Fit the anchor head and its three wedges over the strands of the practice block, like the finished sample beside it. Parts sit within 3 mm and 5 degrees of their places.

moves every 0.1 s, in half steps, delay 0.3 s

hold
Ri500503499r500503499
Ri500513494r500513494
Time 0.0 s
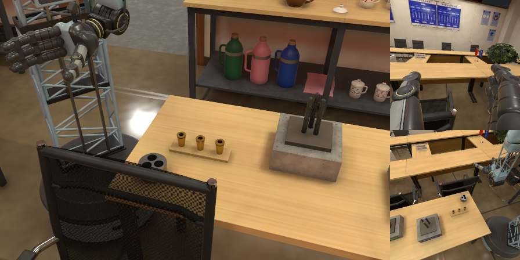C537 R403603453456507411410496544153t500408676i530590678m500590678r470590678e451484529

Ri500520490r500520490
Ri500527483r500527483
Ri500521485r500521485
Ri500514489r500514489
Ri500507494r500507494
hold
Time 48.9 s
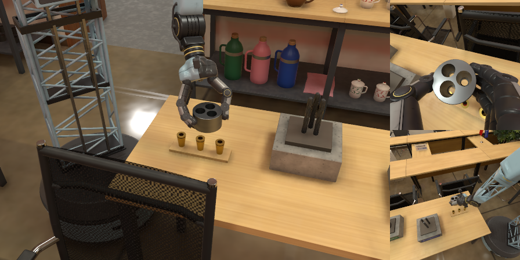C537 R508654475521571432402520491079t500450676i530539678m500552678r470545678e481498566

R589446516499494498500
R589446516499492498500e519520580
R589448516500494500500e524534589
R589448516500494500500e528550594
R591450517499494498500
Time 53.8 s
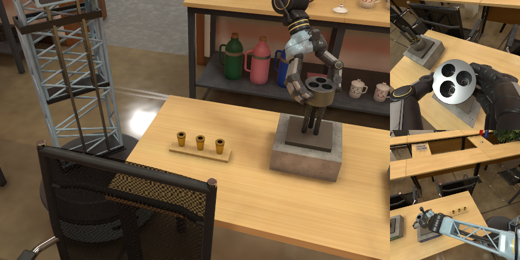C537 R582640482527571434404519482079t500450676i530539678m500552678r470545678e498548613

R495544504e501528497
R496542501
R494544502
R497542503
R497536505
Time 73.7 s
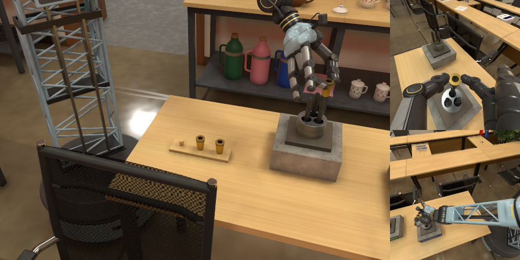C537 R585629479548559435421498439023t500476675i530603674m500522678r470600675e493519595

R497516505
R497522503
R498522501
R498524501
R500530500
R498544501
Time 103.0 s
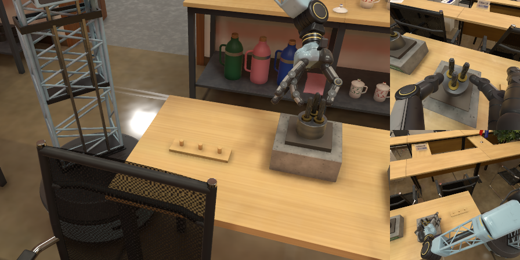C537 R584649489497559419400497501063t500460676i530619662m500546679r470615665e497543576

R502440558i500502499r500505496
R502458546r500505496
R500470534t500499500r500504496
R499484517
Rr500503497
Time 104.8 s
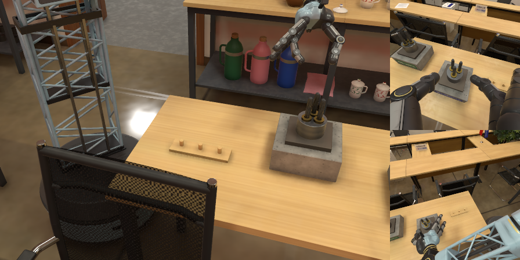C537 R585627508497559419400497502070t500453676i530625657m500546678r470625657e494522587

done
